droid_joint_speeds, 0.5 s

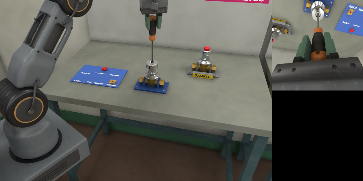R joints 2 34 59 0 87 -54, 602 -22 1113, 0 0 -100, -79 62 0, 30. Torso joints 476. Base. Camera -95 -588 1430, 59 57 -57, 68 -73 -2

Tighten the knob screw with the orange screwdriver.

[0.00, 0.02, -0.03, 0.01, 0.02, -1.75, 0.78, 0.000, 0.000, 0.000, 0.000]
